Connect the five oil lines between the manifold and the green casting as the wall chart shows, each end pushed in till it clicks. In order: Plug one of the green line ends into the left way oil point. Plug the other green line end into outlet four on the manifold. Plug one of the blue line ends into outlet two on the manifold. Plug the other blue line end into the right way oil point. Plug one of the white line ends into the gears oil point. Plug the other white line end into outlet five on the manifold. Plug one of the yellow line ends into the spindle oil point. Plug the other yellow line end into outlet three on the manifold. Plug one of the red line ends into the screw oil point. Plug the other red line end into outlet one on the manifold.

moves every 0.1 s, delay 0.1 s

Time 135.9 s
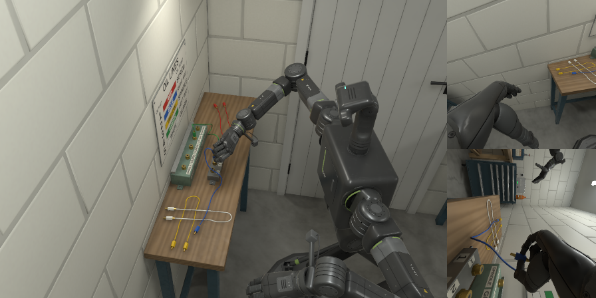C543 R491791548417548471516471406001t518535606i521558607m507545562r490543556l478542550e583752633 L535758391497594534600500507096t515512623i521394624m504394625r487393622l472396602e628751361

R499506534513481515500t501509495i499493496l500500501
R499517530512484514500m500500501
R499524519508489509500t502511494i502491495
R499524507503495504500t502510495i502492496
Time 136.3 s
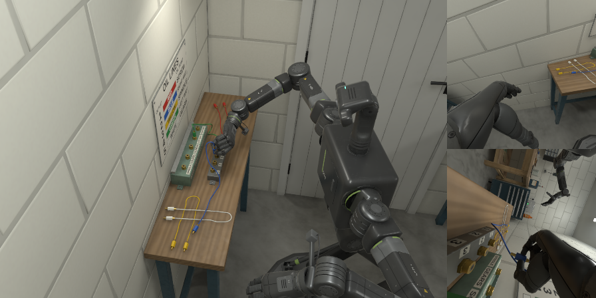C543 R491796561417537458542493410002t518535606i519558607m507545562r490543555l478542551e584752633 L535758391497594534600500507096t515512623i521394624m504394625r487393622l472396602e628751361

R499518501t501508496i501494497
R499509500
R499502500t501508496
hold
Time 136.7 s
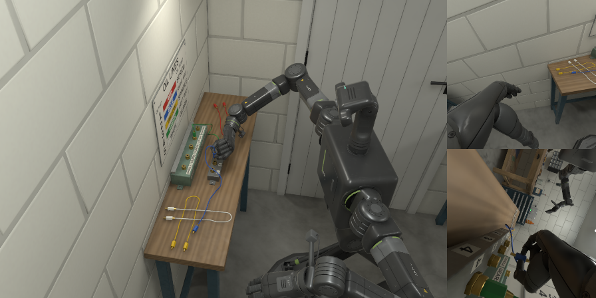C543 R491802562417536456545495411002t518535606i519558607m507545562r490543555l478542551e583753633 L535758391497594534600500507096t515512623i521394624m504394625r487393622l472396602e628751361

hold
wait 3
R499500499
hold
R499500499
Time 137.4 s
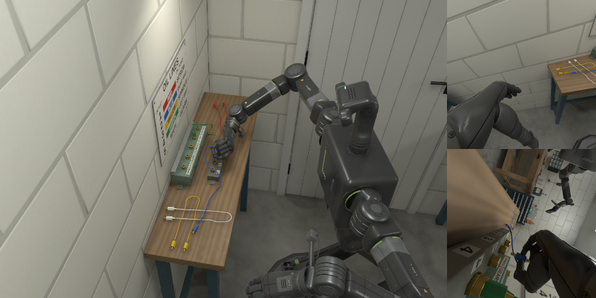C543 R491802561417536456545495411002t518534606i519558607m507545562r490543555l478542551e582753633 L535758391497594534600500507096t515512623i521394624m504394625r487393622l472396602e628751361

hold
hold
R500505501502500499500
R501510501504500499500
R500510501503500499500
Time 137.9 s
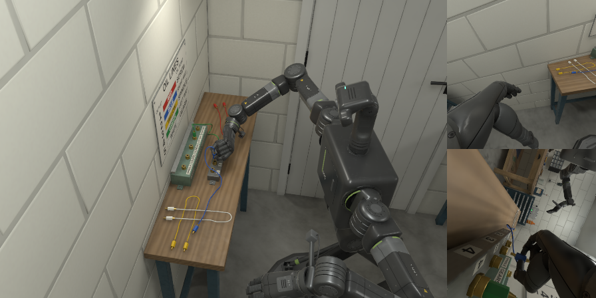C543 R491805561418538458545497411002t518534606i519558607m507545562r490543555l478542551e582753632 L535758391497594534600500507096t515512623i521394624m504394625r487393622l472396602e628751361

R500508500
hold
hold
Rt502510495i502492496
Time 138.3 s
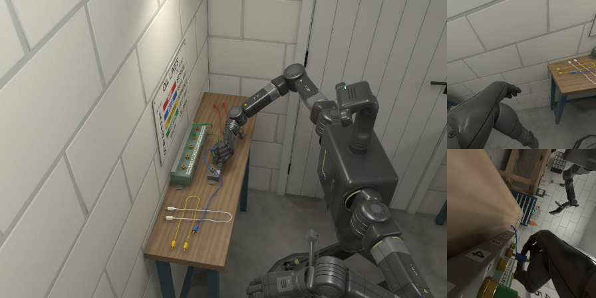C543 R491806561418538458545498411002t518535606i519558606m507545562r490543555l478542551e581753632 L535758391497594534600500507096t515512623i521394624m504394625r487393622l472396602e628751361

Rt502512494i502490495
R499502501t503516491i503487493
R499504501499500499500t503521487i503482489
R498506500498500499500t504523485i505480487
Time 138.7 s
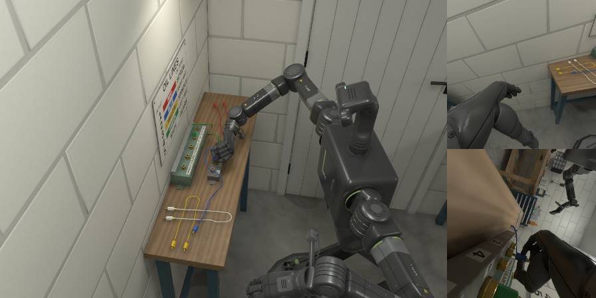C543 R491806561418538457545497411001t518535606i519558606m507545562r490543555l478542551e581753632 L535758391497594534600500507096t515512623i521394624m504394625r487393622l472396602e628751361

R498508500498500499500
R499510501t504524484i505479486
R499512502
R498514502
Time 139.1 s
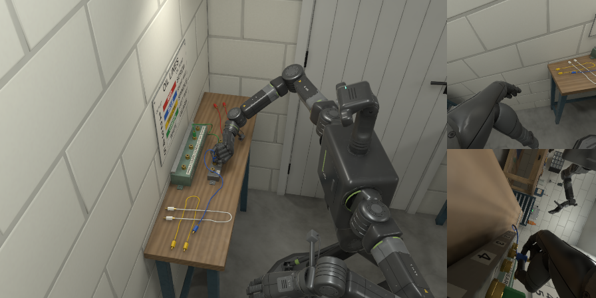C543 R491809561418538457545495411000t517537605i518558607m507545562r490543555l478542551e579754632 L536758391497594534600500507096t515512623i521394624m504394625r487393622l472396602e628751361

R498511502
R498511501t505522486i505478485
R499511501
R501511502
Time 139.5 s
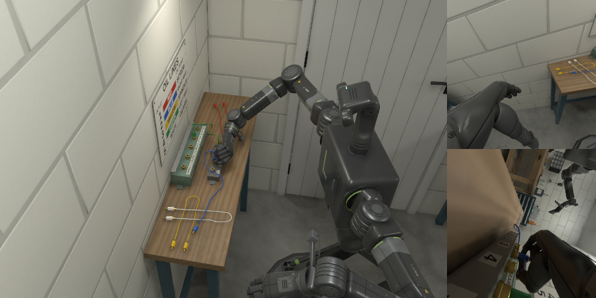C543 R490809561418538457545495411000t515537603i518558607m507545562r490543555l478542551e579754631 L536758391497594534600500507096t515512623i521394624m504394625r487393622l472396602e627751361

R500511503
R500511504
R499512504
R498511503
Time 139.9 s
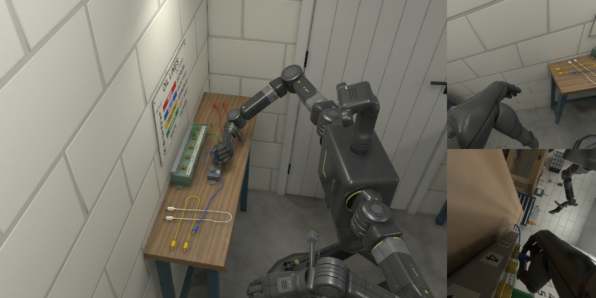C543 R490810561418538456545495411000t514538603i518559607m507545562r490543555l478542551e578754631 L536759391497594534600500507096t515512623i521394624m504394625r487393622l472396602e627751361

R499506502
R501500501
R502497501
R502496500
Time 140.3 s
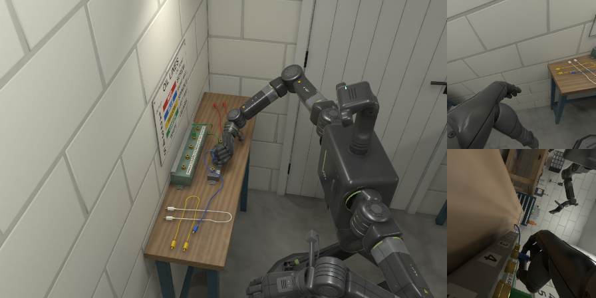C543 R491809561418539457545495411000t515537604i518558608m507545562r490543555l478542551e580754632 L535759391498594534600500507096t515512623i521394624m504394625r487393622l472396602e627751361

hold
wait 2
Rt502512494i502487493
Rt500500499i500499500
Rt500499500i500501500
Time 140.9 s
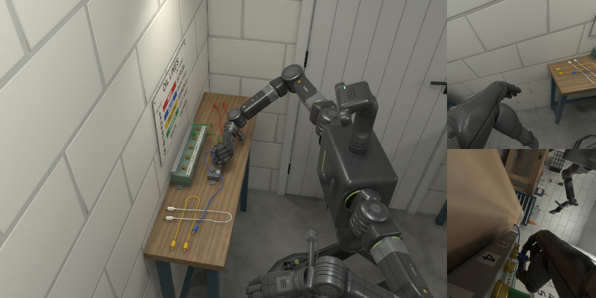C543 R491809561418538457545495411001t515536605i518559609m507545562r490543555l478542551e580754632 L535758391497594534600500507096t515512623i521394624m504394625r487393622l472396602e627751361

Rt500499500i500501499
Rt500498500i500501499
Rt500497501i500502499
Rt500493500i499505499m500499504r500498504l501498502
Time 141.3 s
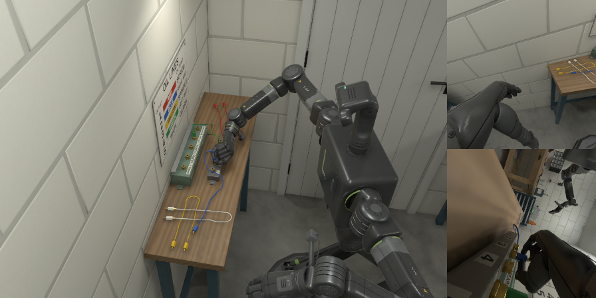C543 R491808561418538457545495411004t516534605i518561608m507545562r490543555l478542551e580754632 L535758391497594534600500507096t515512623i521394624m504394625r487393622l472396602e628751361

Rt501493501m500498507r500499503l500499503
Rt501497501m500498507r500498506l501498505
Rm500499507l500500504
Rt501501500l500500502
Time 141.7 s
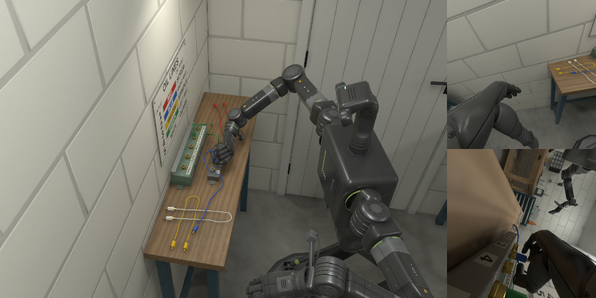C543 R491808561418538457545495411011t517528606i517566607m507543571r490541561l478540556e580754632 L535758391497594534600500507096t515512623i521394624m504394625r487393622l472396602e628751361

Rr500500502l500500502e503506500
Rm499501502r500500502
Rr500500502e504507500
Rm500500501r500500502l501500501
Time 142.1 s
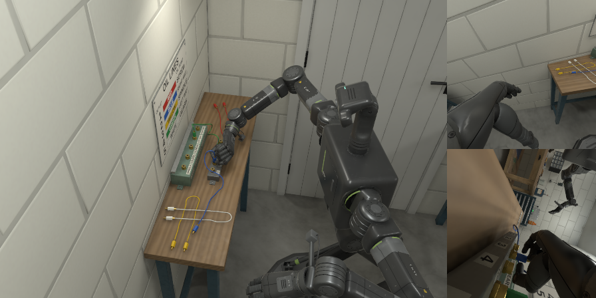C543 R491808561418538457545495411011t517529606i517566607m506543574r490541564l478540558e581756632 L535758391497594534600500507096t515512623i521394624m504394625r487393622l472396602e627751361

Rr500500502l501500501e504508500
hold
Rl500499501e503507500
hold
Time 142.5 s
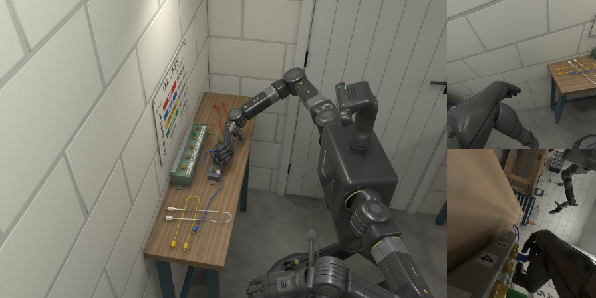C543 R491808561418538457545495411011t517529606i517566607m506543574r490541566l479540559e582759632 L535758391497594534600500507096t515512623i521394624m504394625r487393622l472396602e628751361

Re504508500
hold
Re503507500
Re504509500
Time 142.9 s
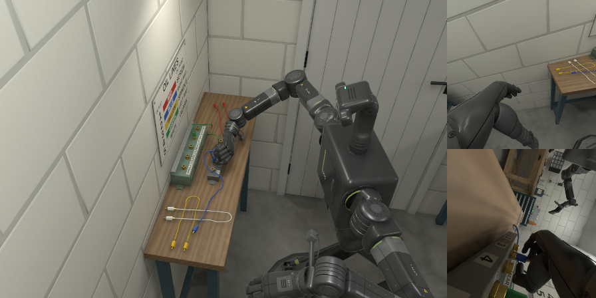C543 R491808561418538457545495411011t517529606i517566607m506543574r490541566l478539559e584762632 L535758391497594534600500507096t515512623i521394624m504394625r487393622l472396602e628751361

hold
Re502509499
R499499500
R507495505e509499502
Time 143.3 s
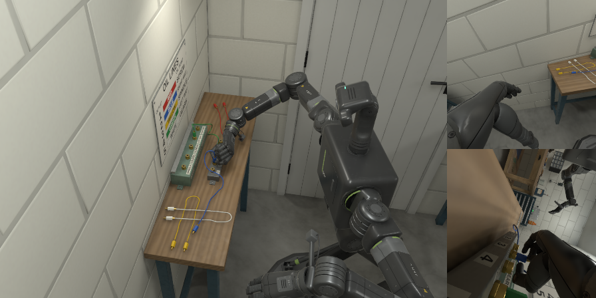C543 R491808561418538457545495411011t517529606i517566607m506543574r490541566l478539559e585765632 L535758391497594534600500507096t515512623i521394624m504394625r487393622l472396602e627751361

R517487510
R525473509499502499500
R524457503497505499500
R511464480493513497500
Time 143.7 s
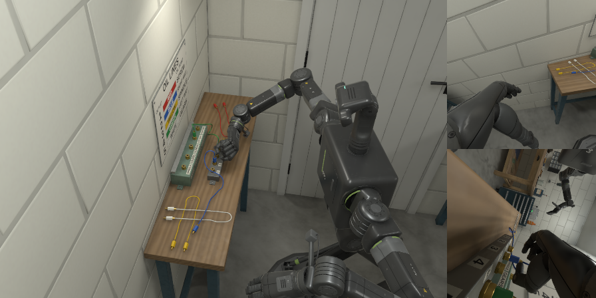C543 R500797564417538459542493409011t517529606i517566607m506543574r490541566l478539559e594751635 L535758392497594534600500507096t515512623i521394624m504394625r487393622l472396602e628751361

R495485453489522494500
R484502438486527492500
R481506436485528492500e466576485
R481505441484528490500e460590471
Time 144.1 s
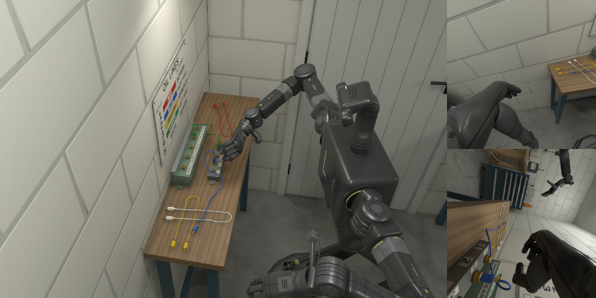C543 R496795543411542483506473404011t517529606i517566607m506543574r490541566l478539559e586766632 L535758391497594534600500507096t515512623i521394624m504394625r487393622l472396602e628751361

R484505447483528487500e459594455
R485502452481527486500
R486501459480525485500
R487501464479524483500
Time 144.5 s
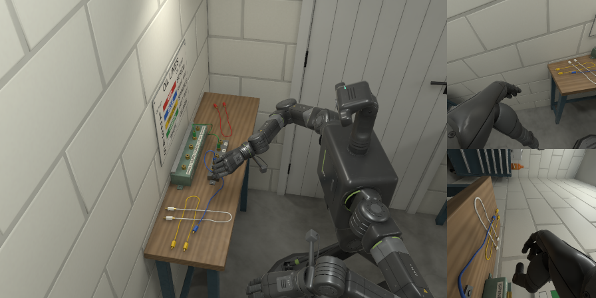C543 R491797526417556502469456416011t517529606i517566607m506543574r490541566l478539559e570801610 L535758391497594534600500507096t515512623i521394624m504394625r487393622l472396602e627751361

R488501467479524482500
R489500470478523482500
R489500474478522482500
R489500476478522481500
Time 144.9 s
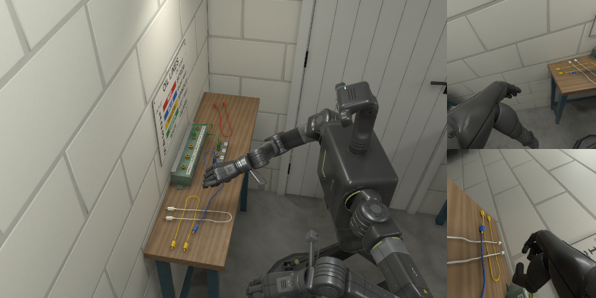C543 R486799511439579505428448454011t517529606i517566607m506543574r490541566l478539559e560816580 L535759391497594534600500507096t515512623i521394624m504394625r487393622l472396602e627751361

R490501477478522481500e482505440
R491501478478521482500e478493456
R491501480478521482500e474484470
R490502481478521481500e473480477
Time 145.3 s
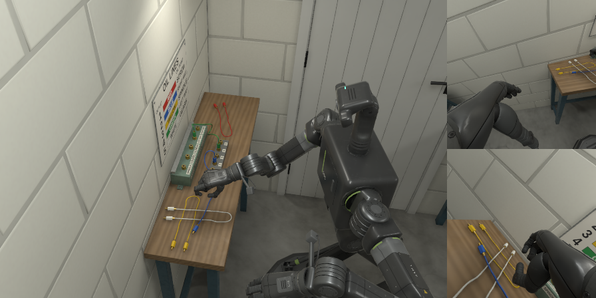C543 R483800502460592495409460490011t517529606i517566607m506543574r490541566l478539559e551815561 L535759391497594534600500507096t515512623i521394624m504394625r487393622l472396602e627751361

R490503481478520481500e476479481
R491508481479520482500e481482485
R492516482479520483500e487487489
R494523486483516486500e493493497
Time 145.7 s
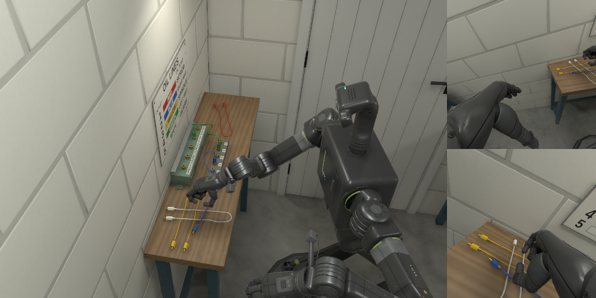C543 R480804492483594471405493531011t517529606i517566607m506543574r490541566l478539559e543807554 L535759391498594534600500507096t515512623i521394624m504394625r487393622l472396602e627751361

R496526493490510492500e498498505
R498520498495504497500e500499508
R500510500498501499500e499498507
R500502501e497497504
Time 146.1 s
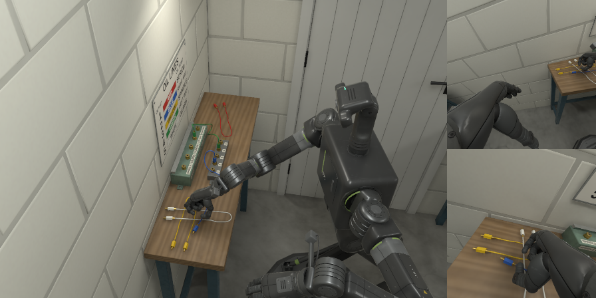C543 R479812489487592463408503539011t517529606i517566607m506543574r490541566l478539559e542807557 L535758391497594534600500507096t515512623i521394624m504394625r487393622l472396602e627751361

R500500501500500500500e498498501
hold
hold
hold
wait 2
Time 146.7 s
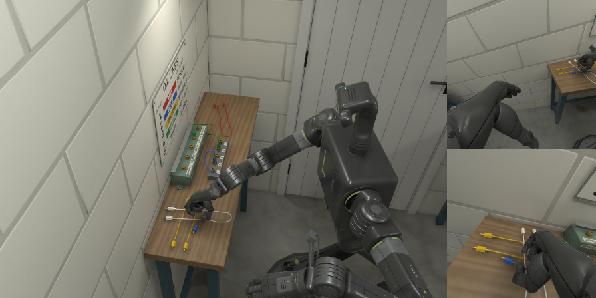C543 R479812489488592463408503539011t517529606i517566607m506543574r490541566l478539559e542806558 L535759391498594534600500507096t515512623i521394624m504394625r487393622l472396602e627751361

R501499502
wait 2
R500499501
hold
R499501499
R497509491500502500500e495495498
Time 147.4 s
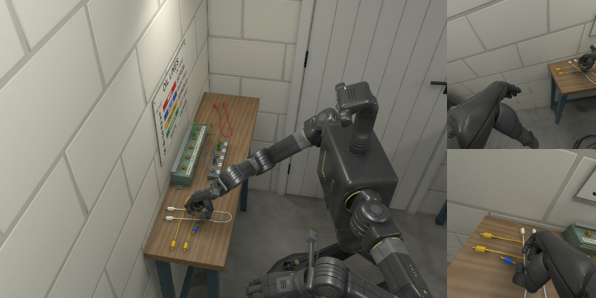C543 R479812489488592463408503539011t517529606i517566607m506543574r490541566l478539559e542806558 L535759391498594534600500507096t515512623i521394624m504394625r487393622l472396602e627751361

R495518484499503500500e495495494
R495522487499503500500e500500493
R499519492
R505512495500501500500
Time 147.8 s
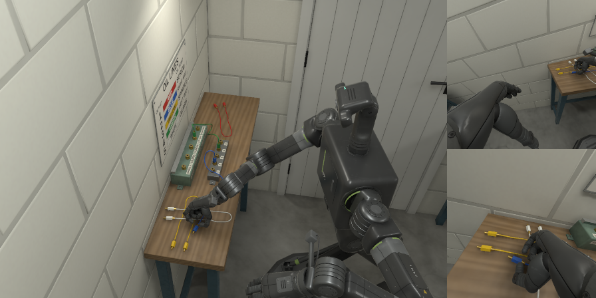C543 R477820484486592463410504542011t517529606i517566607m506543574r490541566l478539559e542806556 L535759391497594534600500507096t515512623i521394624m504394625r487393622l472396602e627751361

R511505495
R515501495
R514500495
R509499497
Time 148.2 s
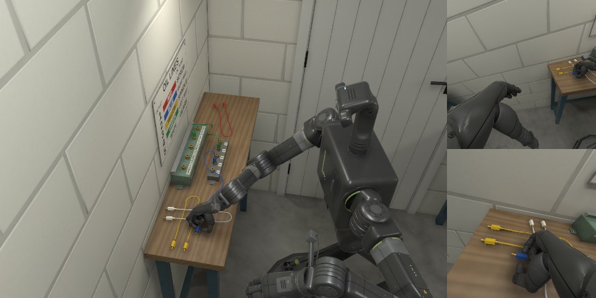C543 R482822481486592463410504543011t517529606i517566607m506543574r490541566l478539559e544808554 L535759391498594534600500507096t515512623i521394624m504394625r487393622l472396602e627751361

hold
hold
R500500501500499500500
R500499502500493500500
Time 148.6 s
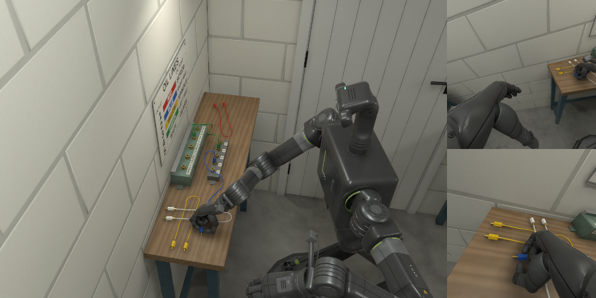C543 R483822481486592463410504543011t517529606i517566607m506543574r490541566l478539559e544809554 L535759391498594534600500507096t515512623i521394624m504394625r487393622l472396602e627751361

R499499503500486500500
R498499503500481500500
R498500503500479500500
R499503503499485500500e498496516
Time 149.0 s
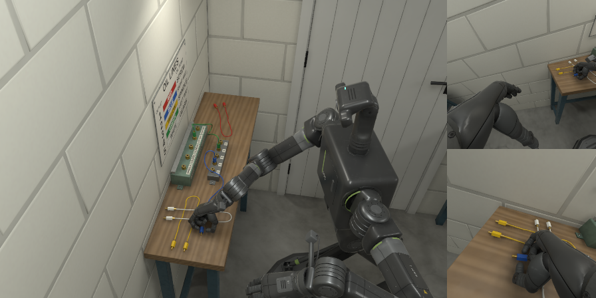C543 R483822481494592462403504523011t517529606i517566607m506543574r490541566l478539559e543807561 L535759391498594534600500507096t515512623i521394624m504394625r487393622l472396602e627751361

R500506502499493500500
R500505501
R500503500500499500500
Ri500500501
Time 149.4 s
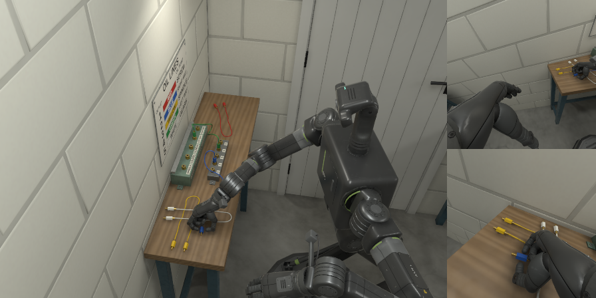C543 R483824482498592460401503512011t517529606i518566607m506543574r490541566l478539559e543807564 L535758391497594534600500507096t515512623i521394624m504394625r487393622l472396602e627751361

hold
Rt500502500i500499501
Rt500505500i500496501
hold
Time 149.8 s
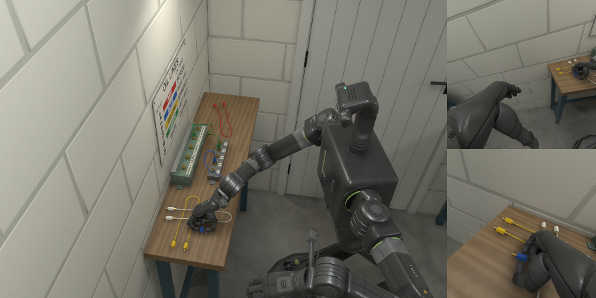C543 R483824482498592460401503512008t517530606i518564607m506543574r490541566l478539559e543807564 L535759391497594534600500507096t515512623i521394624m504394625r487393622l472396602e627751361

Ri500496501
Ri500496501
Rt500501500i500496501
Rt501502499i501496499
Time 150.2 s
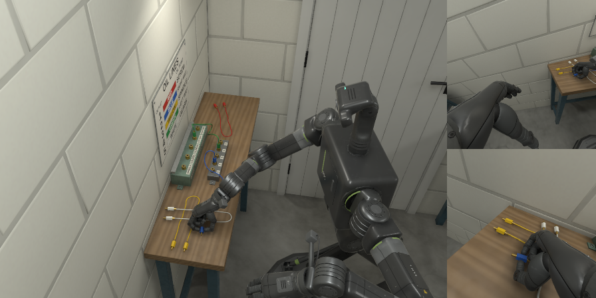C543 R483823481498592460401503512004t517533606i518561607m506543574r490541566l478539559e543807564 L535759391497594534600500507096t515512623i521394624m504394625r487393622l472396602e627751361

Rt502512493i503488493m500500497r500500498l501501498
Rt503522487i505480487r500500497
Rt503523485i504479486m500500497l501501497
Rm500500497r500500497
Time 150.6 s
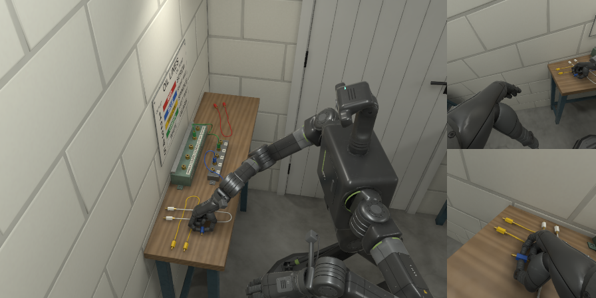C543 R483824481498592460401503512000t518535605i519558606m507543571r490541563l479540557e543807564 L535759391498594534600500507096t515512623i521394624m504394625r487393622l472396602e627751361

R501504501t503523485m500500497r500500497l500500498
Ri505479487m500500497r500500497l500500498
R500497501m500500497r500500497l500500498
R500488501
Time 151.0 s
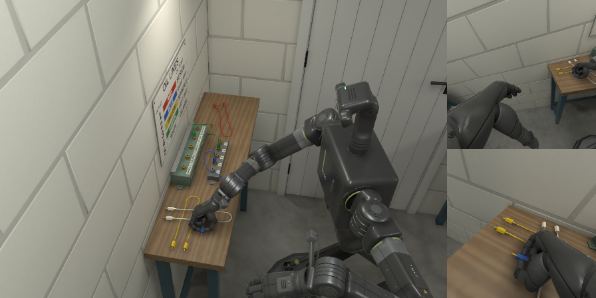C543 R483824481498592461401503512000t518536606i519558606m507543568r490541560l479540554e543807564 L535759391497594534600500507096t515512623i521394624m504394625r487393622l472396602e627751361

R499478501t502521486i504480488m500500497r500501497l500501498
R500475501t502517489i504483490m500500497l500501498
R500484501t501513492i502487493m500500497r500501497l500501498
R500493501t501510494i502490495m500501497l500501498
